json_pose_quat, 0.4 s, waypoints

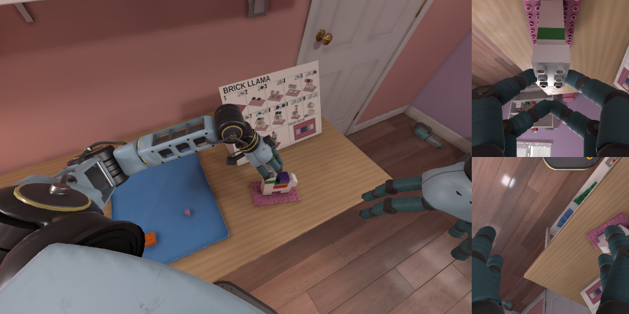R 361 -160 320, 0 0 -100, 0 100 0, 112, tips 19 -66 131, 19 66 131, -19 66 131, -19 -66 131. L 476 100 163, 33 -48 -81, 81 58 -1, 25, tips 18 21 129, 19 -20 130, -19 -5 125, -19 5 125. Base. Camera 119 36 644, 54 30 -79, 48 -88 0
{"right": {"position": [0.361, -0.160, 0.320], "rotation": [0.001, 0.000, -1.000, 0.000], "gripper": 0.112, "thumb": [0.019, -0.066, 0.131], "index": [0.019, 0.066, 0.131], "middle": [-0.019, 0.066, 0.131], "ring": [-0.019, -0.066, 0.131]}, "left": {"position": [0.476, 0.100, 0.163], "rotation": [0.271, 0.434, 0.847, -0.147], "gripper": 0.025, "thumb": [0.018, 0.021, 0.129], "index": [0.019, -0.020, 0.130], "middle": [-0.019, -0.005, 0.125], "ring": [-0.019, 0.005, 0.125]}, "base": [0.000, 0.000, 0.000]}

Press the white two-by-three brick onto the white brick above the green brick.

{"left": {"position": [0.476, 0.097, 0.161], "rotation": [0.273, 0.432, 0.848, -0.140], "gripper": 0.011, "thumb": [0.018, -0.005, 0.119], "index": [0.019, 0.020, 0.107], "middle": [-0.019, 0.017, 0.111], "ring": [-0.019, -0.017, 0.111]}}
